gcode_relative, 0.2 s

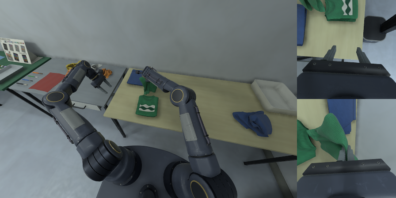R 739 151 251, 72 6 -70, 69 6 72, 5. L 527 459 232, 0 -50 -87, -100 0 0, 66. Base. Head 12 52. Camera 48 19 824, 60 13 -79, 21 -98 0

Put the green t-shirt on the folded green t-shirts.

T1 G91 G1 X-13.9 Y-1.4 Z-17.3 A0.0 B0.0 C0.0 S0.0
